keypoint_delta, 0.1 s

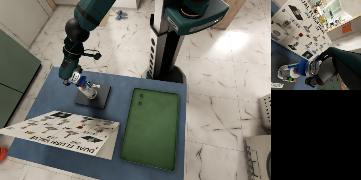R -325 495 290, -26 95 17, -57 -1 -82, 42, tips 15 8 125, 15 85 126, 6 43 74. Base. Camera 1582, -7 91 40, 100 7 0

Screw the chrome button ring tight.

R533515498422472506454473501t500503500i500496500m500500500 B500500500
